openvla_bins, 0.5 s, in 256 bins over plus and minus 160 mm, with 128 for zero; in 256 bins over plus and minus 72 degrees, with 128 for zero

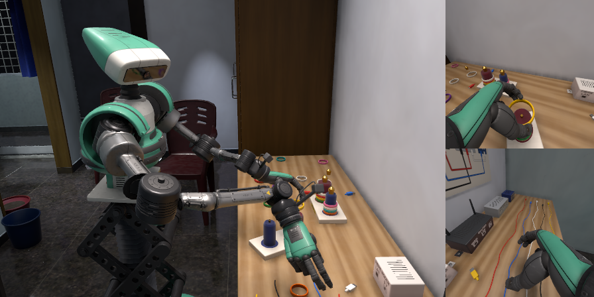R 252 310 902, 52 82 22, -12 33 -94, 79, tips 15 0 125, 24 94 126, 6 94 125, -10 40 66, -21 39 60. L 246 186 1233, 40 90 -15, -82 28 -50, 59, tips 16 -10 125, 24 -82 125, 6 -87 125, -10 -42 59, -21 -40 54. Base. Camera 742, -4 -94 -33

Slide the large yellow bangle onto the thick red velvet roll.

128 128 128 128 128 128 210 128 128 128 128 128 128 128 128 128 128 128 128 128 128 128 129 136 130 128 128 128 111 129 126 128 128 129 128 128 129 128 128 127 125 128 127 126 128 128 128
